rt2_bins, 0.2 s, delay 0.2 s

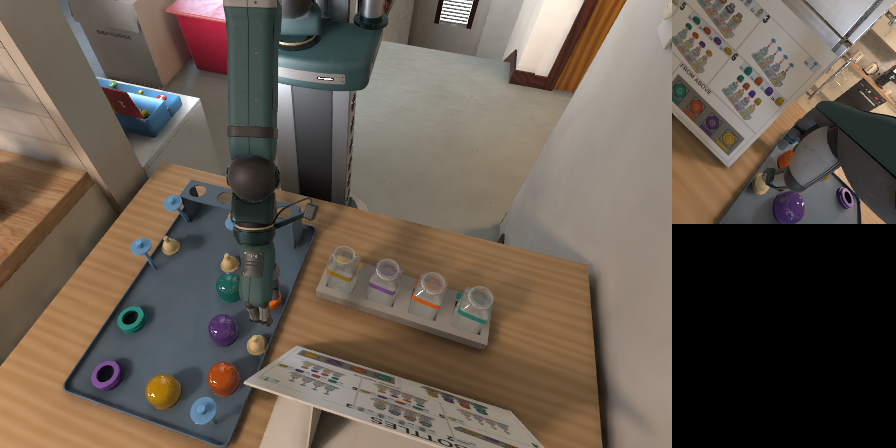R 705 144 155, 1 9 -100, 100 8 2, 20, tips 15 20 124, 16 67 125, 6 44 74. Base. Camera 983 313 812, -59 -12 -80, -23 97 2

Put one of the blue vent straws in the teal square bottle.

0 162 115 127 139 127 111 247 128 134 127 128 123 127 128 128 127 128 128 128
